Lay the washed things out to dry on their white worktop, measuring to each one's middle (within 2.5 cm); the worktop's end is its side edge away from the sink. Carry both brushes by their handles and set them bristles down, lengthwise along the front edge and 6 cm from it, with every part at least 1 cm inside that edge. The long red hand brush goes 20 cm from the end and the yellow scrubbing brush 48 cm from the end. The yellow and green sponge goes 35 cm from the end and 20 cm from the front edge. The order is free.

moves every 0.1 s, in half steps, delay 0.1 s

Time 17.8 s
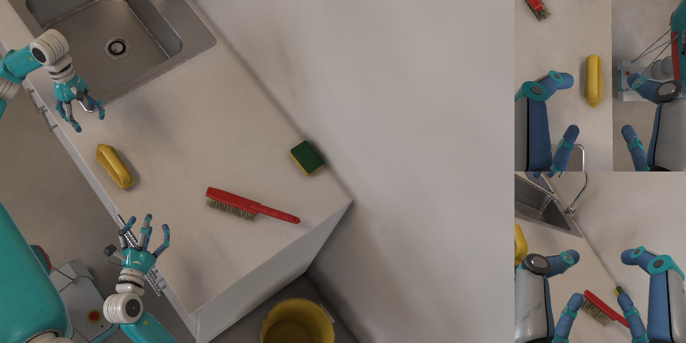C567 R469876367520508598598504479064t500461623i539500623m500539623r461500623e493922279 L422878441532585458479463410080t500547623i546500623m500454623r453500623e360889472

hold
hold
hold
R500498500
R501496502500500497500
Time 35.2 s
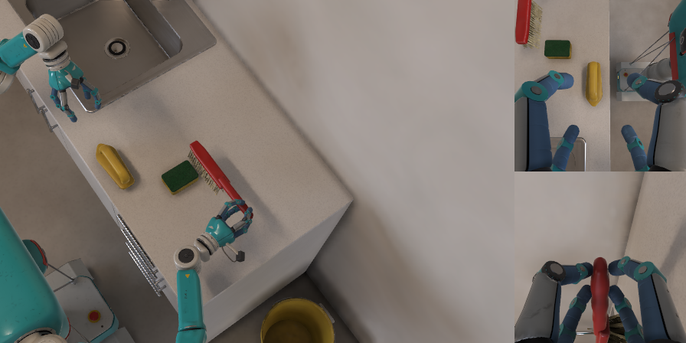C567 R530906390569506572450575542027t500481622i521500622m500521622r480500622e493886281 L421861441532585458479463410080t500547623i546500623m500454623r453500623e360873470

R499460498i467503479r534503476e497478497 L499462498e497464497
R499464498i467503479r534503476e499478498 L499466498e496466498
R497464500i467503480r534503476e499480498 L497466500e499468498
R497458500i467503480r534503476e497476497 L497460500e499462498
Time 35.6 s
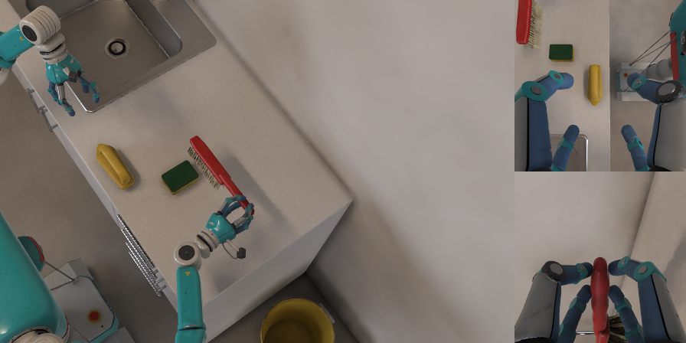C567 R530898390569506572450575542027t500481622i521500622m500521622r480500622e493881281 L421854441532585458479463409080t500547623i546500623m500454623r453500623e359865469

R499456498i467503480r534503476e497472497 L499456498e497458497
R497458497i467503479r534503476e499474498 L497458497500500500500e497460497
R497462500i467503479r534503476e499478498 L497464497e499466498
R497458500i467503479r534503476e499476498 L499460498e499462498
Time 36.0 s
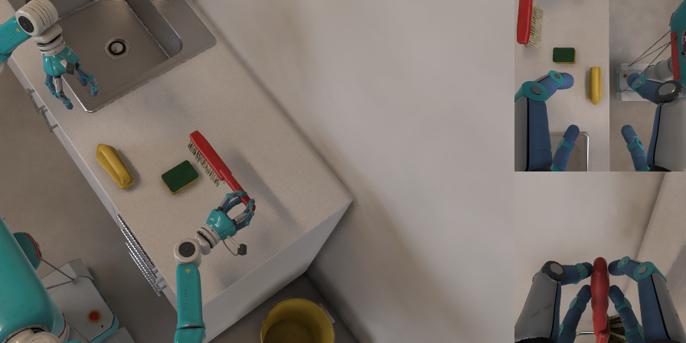C567 R530890390569506572450575542027t500481622i521500622m500521622r480500622e492875281 L421846441532585458479463409080t500547623i546500623m500454623r453500623e359856469

R499458498i467503479r534503476e499476498 L499458498e499460498
R499456498i467503479r534503476e499476498 L499458498e499460498
R499458498501500502500i467503479r534503476e499478498 L499458498e499460498
R499460498i467503479r534503476e499480498 L499462498e497462500
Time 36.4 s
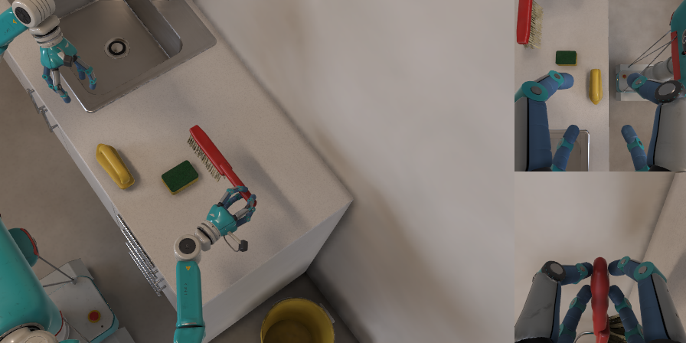C567 R530882391569506572450575542027t500481622i521500622m500521622r480500622e492870280 L421837441532585458479463409080t500547623i546500623m500454623r453500623e359848468

R497470497i467503479r534503476e499488498 L497470500e494470502
R497482500i467503479r534503476e497500500 L497482500e495482504
Ri467503479r534503476e498510501
R499496498i467503479r534503476
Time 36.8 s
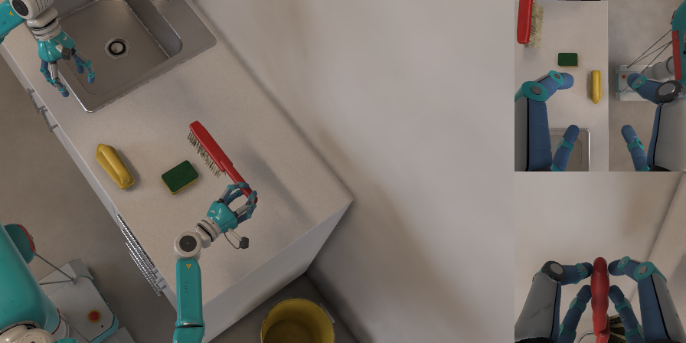C567 R530876391569506572449575542027t500481622i521500622m500521622r480500622e491866280 L421832442532585458479463409080t500547623i546500623m500454623r453500623e358841468

Ri467503479r534503476
Ri467503479r534503476 L497494497
Ri467503479r534503476
R495500494i467503479r534503476
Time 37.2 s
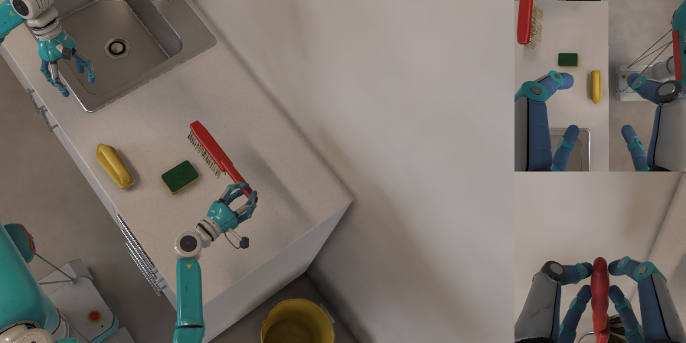C567 R530876391569506572450575542027t500481622i521500622m500521622r480500622e491867280 L422832442532585458479463409080t500547623i546500623m500454623r453500623e358841468

R490512485i467503479r534503476
R482528473i467503479r534503476
R474540464i467503479r534503476
R468550457i467503479r534503476
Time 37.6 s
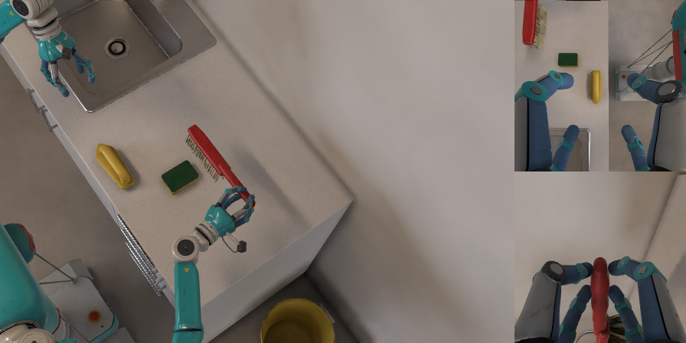C567 R528880388569506572450575542027t500481622i521500622m500521622r480500622e491870277 L422832442532585458479463409080t500547623i546500623m500454623r453500623e358841468

R462556451i467503479r534503476
R457560447i467503479r534503476
R454558447i467503479r534503476
R451556447i467503479r534503476
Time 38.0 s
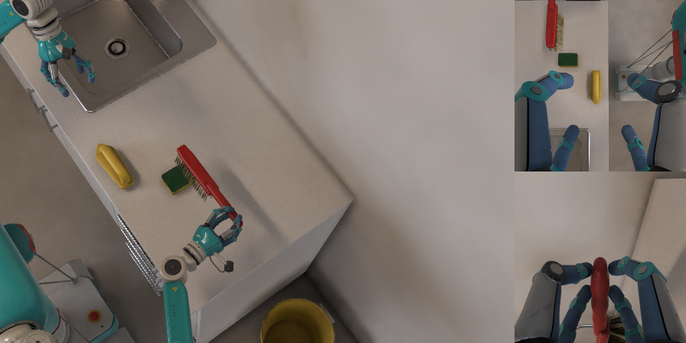C567 R521892378569506572450575542027t500481622i521500622m500521622r480500622e488877268 L422832442532585458479463409080t500547623i546500623m500454623r453500623e358841468

R449554444i467503479r534503476
R446552444i467503479r534503476
R444548445i467503479r534503476
R446546447i467503479r534503476e479520460
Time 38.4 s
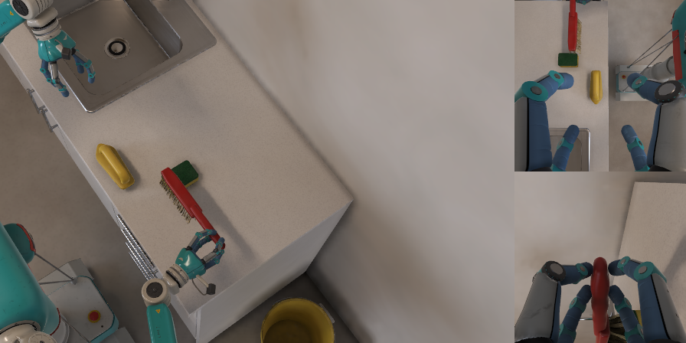C567 R510905366569506572450575542027t500481622i521500622m500521622r480500622e483884258 L422832442532585458479463409080t500547623i546500623m500454623r453500623e358841468

R448548450i467503479r534503475
R452548457i467503479m500465474r534503475
R461544467i467503479r534503476
R472532477i467503479r534503476
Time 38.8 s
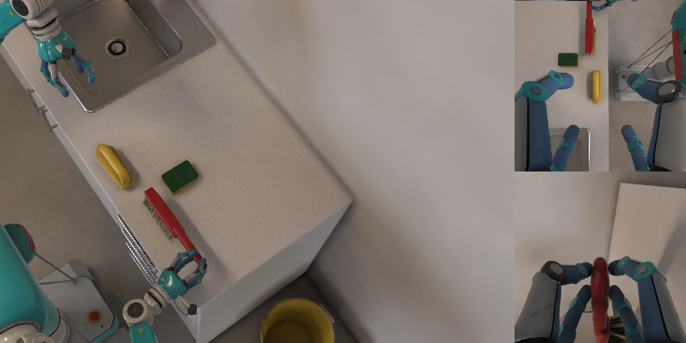C567 R499916355569506572450575542027t500481622i521500622m500521622r480500622e478889251 L422832442532585458479463409080t500547623i546500623m500454623r453500623e358841468

R481522484i467503479r534503475
R489512491i467503479r534503475
Ri467504479r534503475
Ri467504479r534503475
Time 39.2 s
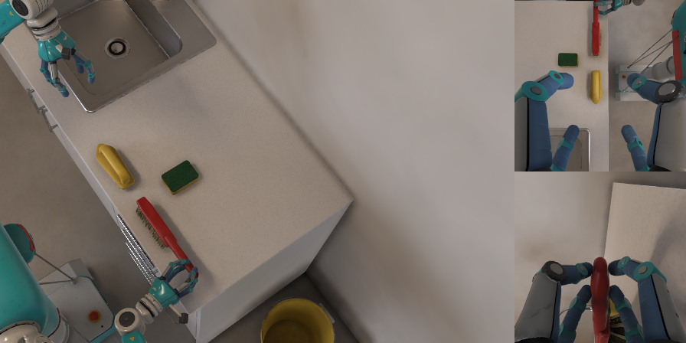C567 R494922352569506572450575542027t500481622i521500622m500521622r480500622e476893248 L422832442532585458479463409080t500547623i546500623m500454623r453500623e358841468

Ri467504479r534503475
Ri467504479r534503475
Ri467504479r534503475
R497496500i467504479r534503475
R497500500501498502500i467504479r534503475
R496506501i467504479r534503475
R496508501501500502500i467504479r534503475
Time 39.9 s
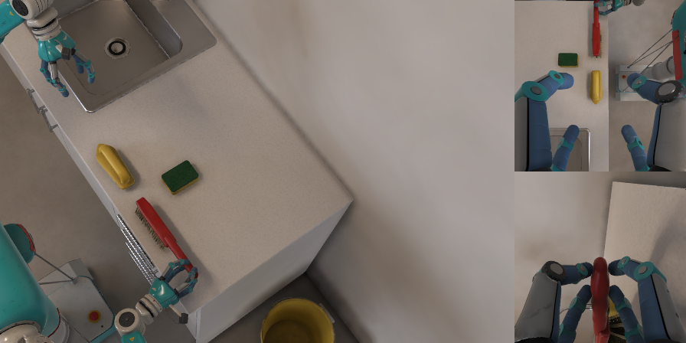C567 R494922352569506572449575542027t500481622i521500622m500521622r480500622e476893248 L422832442532585458479463409080t500547623i546500623m500454623r453500623e358841468

R496508501i467504479r534503475
R497506500i467504479r534503475
R497506500501500502500i467504479r534503475
R499508498i467504479r534503475
